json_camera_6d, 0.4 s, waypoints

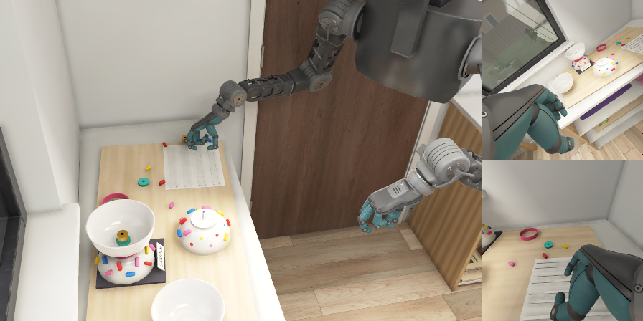R -132 -30 1767, 0 100 9, -98 -1 19, 21, tips 17 22 106, 17 72 107, 6 43 74, -10 40 66. L 322 150 1219, -4 78 63, 98 -9 18, 40, tips 15 -19 125, 23 -74 125, 6 -74 125, -10 -40 66. Base. Camera 1183, 4 -78 -63
{"right": {"position": [-0.132, -0.030, 1.767], "rotation": [-0.193, 0.088, -0.977, -0.981, -0.013, 0.193], "gripper": 0.021, "thumb": [0.017, 0.022, 0.106], "index": [0.017, 0.072, 0.107], "middle": [0.006, 0.043, 0.074], "ring": [-0.010, 0.040, 0.066]}, "left": {"position": [0.322, 0.150, 1.219], "rotation": [-0.197, -0.625, 0.756, 0.979, -0.091, 0.180], "gripper": 0.040, "thumb": [0.015, -0.019, 0.125], "index": [0.023, -0.074, 0.125], "middle": [0.006, -0.074, 0.125], "ring": [-0.010, -0.040, 0.066]}, "base": [0.000, 0.000, 0.000]}

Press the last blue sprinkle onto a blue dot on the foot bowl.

{"right": {"position": [-0.112, -0.088, 1.851], "rotation": [-0.456, 0.323, -0.829, -0.887, -0.237, 0.395], "gripper": 0.021, "thumb": [0.017, 0.021, 0.107], "index": [0.017, 0.072, 0.107], "middle": [0.006, 0.043, 0.074], "ring": [-0.010, 0.040, 0.066]}, "left": {"position": [0.321, 0.150, 1.219], "rotation": [-0.197, -0.624, 0.756, 0.979, -0.091, 0.180], "gripper": 0.040, "thumb": [0.015, -0.019, 0.124], "index": [0.023, -0.074, 0.125], "middle": [0.006, -0.075, 0.125], "ring": [-0.010, -0.040, 0.066]}, "base": [0.000, 0.000, 0.000]}
